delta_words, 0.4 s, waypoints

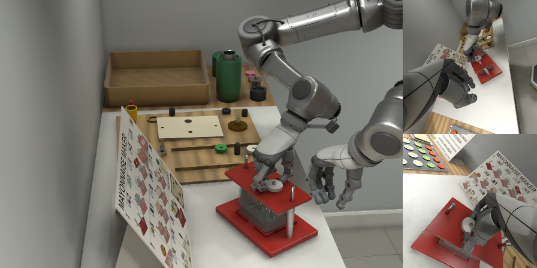R 170 799 1173, 0 100 0, -82 0 -57, 24, tips 15 22 122, 17 74 124, 7 49 67, -11 47 60. L 260 677 955, 0 100 -1, 60 0 -80, 14, tips 16 -35 134, 25 -66 135, 6 -66 135, -11 -66 131. Base. Camera 925, 0 49 87, 100 0 0

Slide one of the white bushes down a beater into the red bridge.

R right 0 open 5t499496500i499505500m500500500r500499500 L right 0 tipaway 0 open 1t500500500i500500500m500500500r500500500 B500500500
